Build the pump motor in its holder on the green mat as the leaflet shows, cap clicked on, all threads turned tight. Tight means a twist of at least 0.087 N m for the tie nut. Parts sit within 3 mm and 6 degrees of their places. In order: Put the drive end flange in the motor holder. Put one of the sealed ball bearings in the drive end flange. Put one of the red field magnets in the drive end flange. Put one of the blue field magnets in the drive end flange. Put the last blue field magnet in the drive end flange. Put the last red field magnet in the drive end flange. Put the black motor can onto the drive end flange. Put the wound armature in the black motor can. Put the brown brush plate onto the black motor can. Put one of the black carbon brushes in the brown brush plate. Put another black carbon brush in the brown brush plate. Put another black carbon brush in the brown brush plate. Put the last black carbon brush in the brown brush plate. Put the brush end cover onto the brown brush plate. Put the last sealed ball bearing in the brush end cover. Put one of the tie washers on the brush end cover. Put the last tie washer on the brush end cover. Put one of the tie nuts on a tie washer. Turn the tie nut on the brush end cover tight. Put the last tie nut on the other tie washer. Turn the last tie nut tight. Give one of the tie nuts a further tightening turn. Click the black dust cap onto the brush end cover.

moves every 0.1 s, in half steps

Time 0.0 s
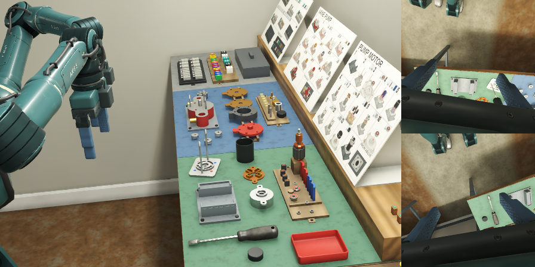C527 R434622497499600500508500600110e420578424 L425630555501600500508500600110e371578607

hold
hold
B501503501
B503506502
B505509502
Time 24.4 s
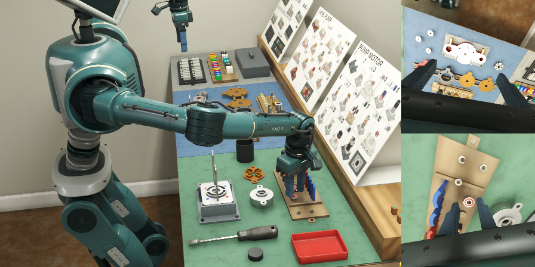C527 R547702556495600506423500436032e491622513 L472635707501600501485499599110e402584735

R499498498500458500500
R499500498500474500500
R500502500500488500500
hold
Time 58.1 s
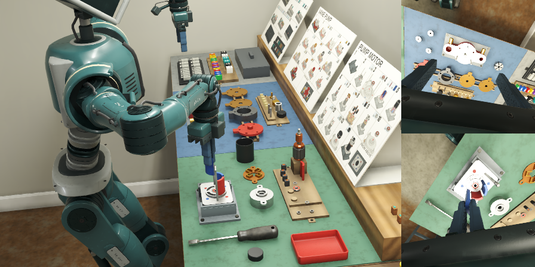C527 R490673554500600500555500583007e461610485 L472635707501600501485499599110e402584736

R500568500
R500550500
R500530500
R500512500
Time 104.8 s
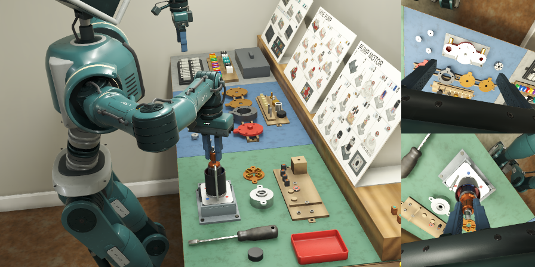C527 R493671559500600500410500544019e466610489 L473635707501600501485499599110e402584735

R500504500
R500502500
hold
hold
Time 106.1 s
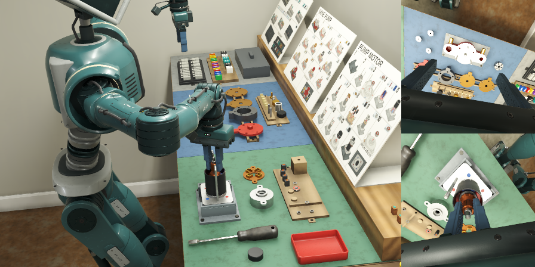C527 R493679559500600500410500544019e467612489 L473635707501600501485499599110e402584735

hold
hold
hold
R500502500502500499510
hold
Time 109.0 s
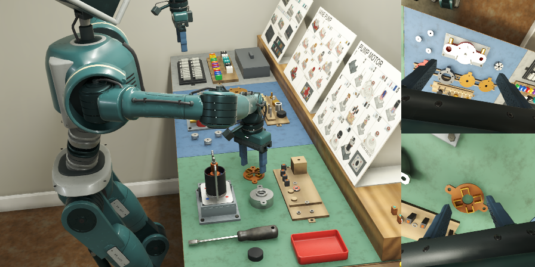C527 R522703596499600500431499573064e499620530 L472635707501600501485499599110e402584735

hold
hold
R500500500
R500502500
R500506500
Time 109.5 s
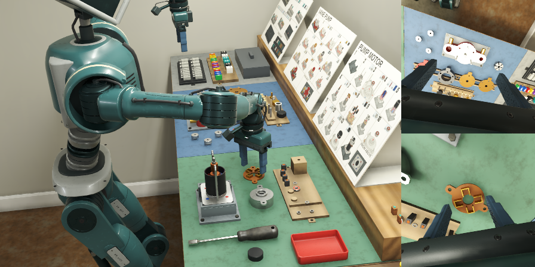C527 R522703596500600500431500573064e499620530 L472635707501600501485499599110e402584735

R500512500
R500518500
R500520500
R500516500
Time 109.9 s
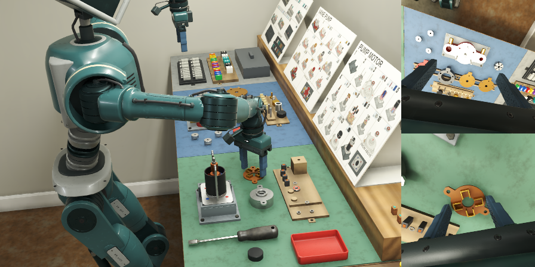C527 R522707596500600500431499573064e499622530 L472635707501600501485499599110e402584735

R500510500
hold
hold
R500500500500500500496
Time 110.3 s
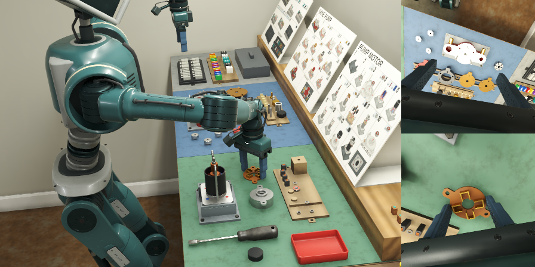C527 R522708596500600500431499573064e499623530 L472635707501600501485499599110e402584735

hold
R500500500500500500496
hold
R500498500500500500496
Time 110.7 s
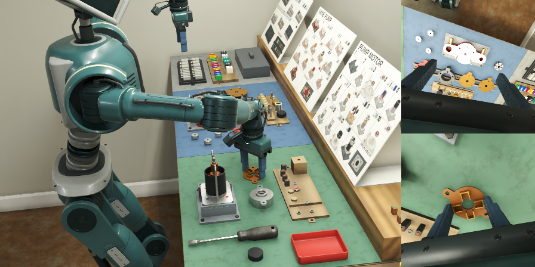C527 R522708596500600500431499573057e499623530 L472635707501600501485499599110e402584735

hold
R502500499500500500496
hold
R500498500500500500496
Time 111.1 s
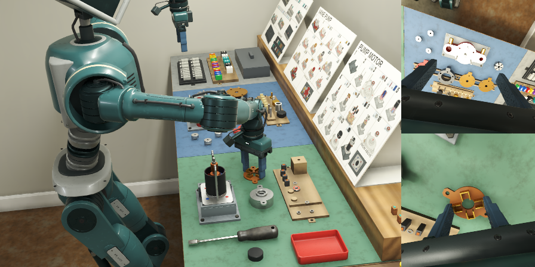C527 R522708596500600500431499573054e499623530 L472635707501600501485499599110e402584735

R498490501
R500478500500500500505e502478499
R499458498e500472494
R494440494e494468483
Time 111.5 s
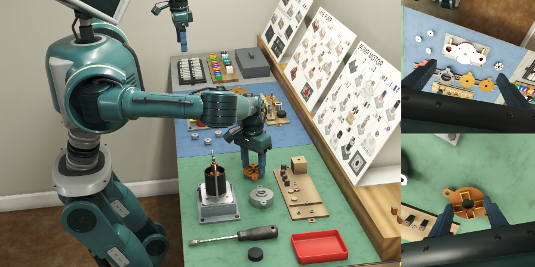C527 R522703596500600500431499573054e499619530 L472635707501600501485499599110e402584735

R481428477500498500500e486460467
R469426460
R460420449498496501500
R454418442498496501500
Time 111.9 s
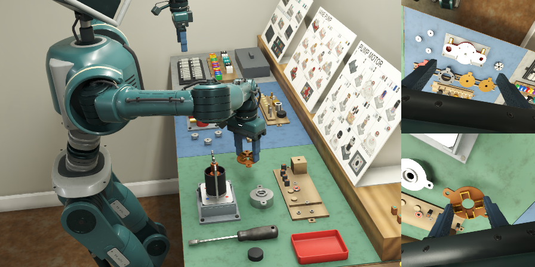C527 R517688589500600500430500572054e494611520 L473635707501600501485500599110e402585735

R451418441501496502500
R451418441501496502500
R453420440498496501500e447466436
R453428440498496501500
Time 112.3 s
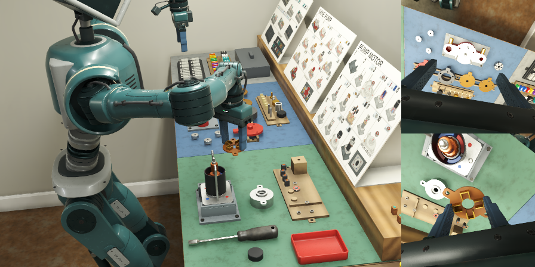C527 R507670576500600500428500570054e484604505 L472635707501600501485500599110e402584735

R453448440499496503500
R453474440501496502500
R455494442500496500500
R460506449500496500500
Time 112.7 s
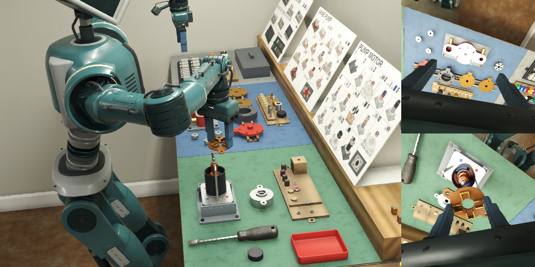C527 R497663564500600501426500567054e471605493 L472635707501600501485500599110e402584735

R473514465
R485516482498498501500
R495512493
hold
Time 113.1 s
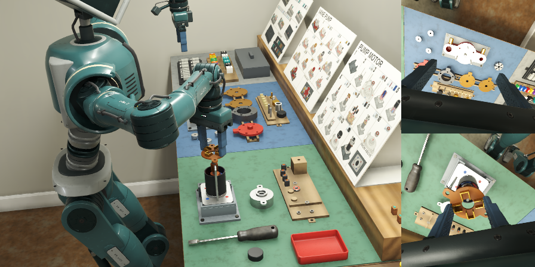C527 R493666559500600500425500566054e466608489 L472635707501600501485500599110e402584735

hold
hold
R500502500
R499506498
R499512498
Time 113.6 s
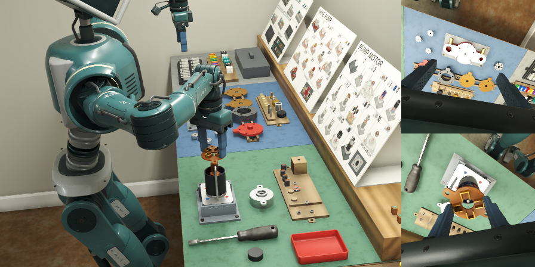C527 R493667559500600500425500566054e466608489 L472635707501600501485499599110e402584735

R500514500
R500514500
R500510500
R500506500
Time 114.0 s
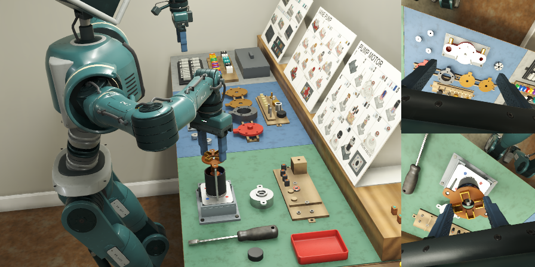C527 R493669559500600500425500566054e466609489 L472635707501600501485499599110e402584735

hold
hold
hold
R500504500
R500508500
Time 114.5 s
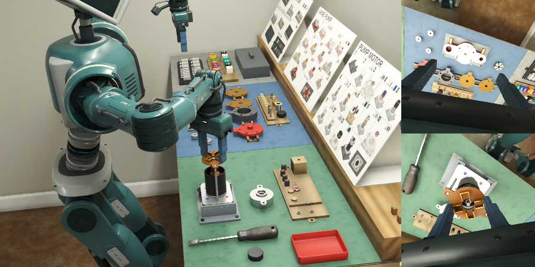C527 R493670559500600500425500566054e466610489 L472635707501600501485499599110e402584735

R500512500
R500516500
R498518501
R498518501
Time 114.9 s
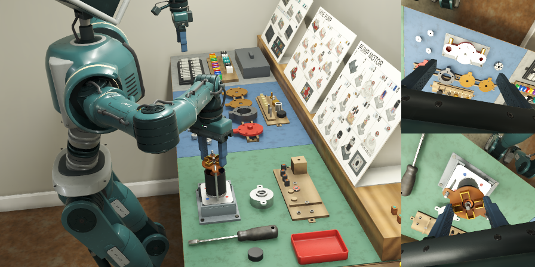C527 R493674559500600500425500566054e467611489 L472635707501600501485499599110e402584735

R500522500
R500526500
R500524500
R500516500
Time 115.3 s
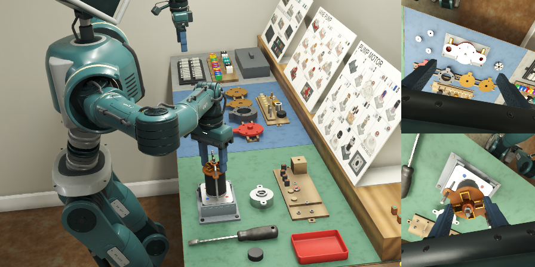C527 R493678559500600500425500566054e467612489 L472635707501600501485499599110e402584735

R500508500
hold
hold
R500502500500500500510
R500502500500500500509
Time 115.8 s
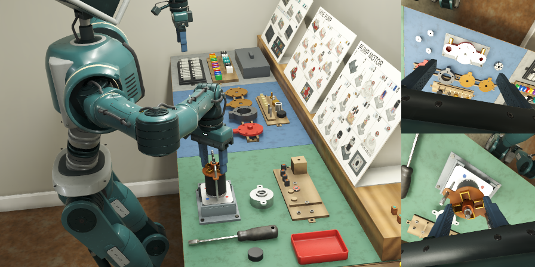C527 R493679559500600500425500566059e467613489 L472635707501600501485499599110e402584735

hold
hold
R500494500
R500486500e497486499
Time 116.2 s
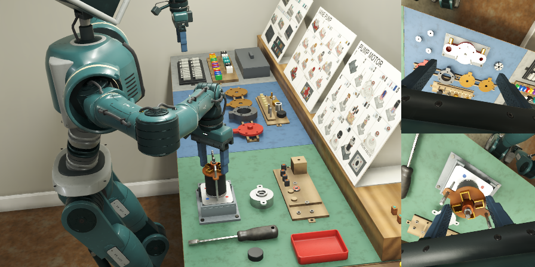C527 R493678559500600500425500566063e467613489 L472635707501600501485499599110e402584735

R500468500e495482498
R500448500
R503442503500502500500
R509446507501504502500
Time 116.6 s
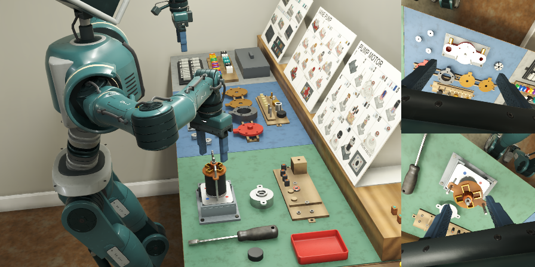C527 R494668559500600500426500567063e466609489 L472635707501600501485499599110e402584735

R523462517501510502460
R541480530500516500460
R555504542500520500461
R567524550500524500500
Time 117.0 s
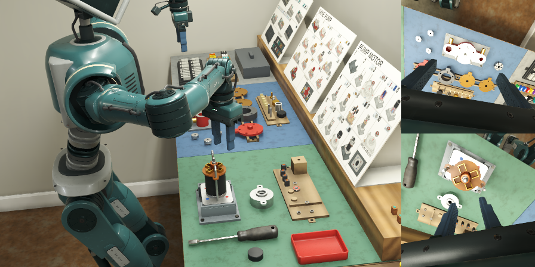C527 R503666566499600500434499575036e473605495 L472635707501600501485499599110e402584735

R573540554500528500500e563492562
R575550556499530498500
R575556556499530498500
R576558557500528500500
